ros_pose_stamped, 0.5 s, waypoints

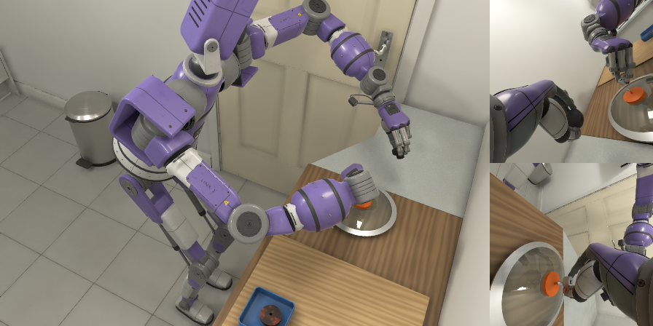R 528 107 92, 38 43 -82, -75 66 0, 8, tips 15 31 123, 16 62 125, 6 45 63, -10 43 56. L 580 262 149, 49 -23 -84, -51 70 -49, 34, tips 14 -21 124, 23 -70 125, 7 -70 126, -10 -43 55. Base. Camera 637 -804 1098, -33 61 -72, 88 47 0
right_pose: {position: {x: 0.5280, y: 0.1066, z: 0.0922}, orientation: {x: -0.396, y: 0.868, z: 0.123, w: 0.273}}
right_gripper: {position: 0.0079}
right_thumb: {thumb_x: 0.0154, thumb_y: 0.0308, thumb_z: 0.1235}
right_index: {index_x: 0.0158, index_y: 0.0622, index_z: 0.1249}
right_middle: {middle_x: 0.0064, middle_y: 0.0453, middle_z: 0.0625}
right_ring: {ring_x: -0.0099, ring_y: 0.0427, ring_z: 0.0557}
left_pose: {position: {x: 0.5805, y: 0.2625, z: 0.1490}, orientation: {x: -0.330, y: 0.901, z: -0.200, w: 0.200}}
left_gripper: {position: 0.0336}
left_thumb: {thumb_x: 0.0138, thumb_y: -0.0215, thumb_z: 0.1240}
left_index: {index_x: 0.0235, index_y: -0.0701, index_z: 0.1250}
left_middle: {middle_x: 0.0068, middle_y: -0.0700, middle_z: 0.1258}
left_ring: {ring_x: -0.0100, ring_y: -0.0431, ring_z: 0.0554}
base: {forward: 0.0000, left: 0.0000, turn_left: 0.000}

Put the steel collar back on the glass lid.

right_pose: {position: {x: 0.5332, y: 0.1161, z: 0.0913}, orientation: {x: -0.394, y: 0.868, z: 0.122, w: 0.276}}
right_gripper: {position: 0.0000}
right_thumb: {thumb_x: 0.0164, thumb_y: 0.0415, thumb_z: 0.1205}
right_index: {index_x: 0.0174, index_y: 0.0513, index_z: 0.1217}
right_middle: {middle_x: 0.0064, middle_y: 0.0446, middle_z: 0.0632}
right_ring: {ring_x: -0.0099, ring_y: 0.0427, ring_z: 0.0556}
left_pose: {position: {x: 0.5803, y: 0.2622, z: 0.1493}, orientation: {x: -0.330, y: 0.901, z: -0.200, w: 0.200}}
left_gripper: {position: 0.0187}
left_thumb: {thumb_x: 0.0158, thumb_y: -0.0395, thumb_z: 0.1199}
left_index: {index_x: 0.0225, index_y: -0.0621, index_z: 0.1240}
left_middle: {middle_x: 0.0067, middle_y: -0.0610, middle_z: 0.1228}
left_ring: {ring_x: -0.0100, ring_y: -0.0432, ring_z: 0.0554}
base: {forward: 0.0000, left: 0.0001, turn_left: 0.000}
